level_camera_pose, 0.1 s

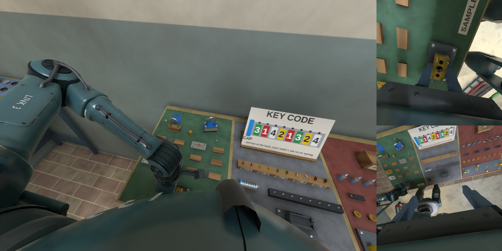R 313 40 159, 0 100 0, 97 0 -24, 110. L -52 513 172, 0 100 0, -25 0 -97, 33. Base. Head 14 48. Camera 1411, 0 74 67, 100 0 0
R578510290500600500597500476110 L487628293500600500475500403033 B500500500 E500500

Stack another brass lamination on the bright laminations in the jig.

L487629293500600500475501403046
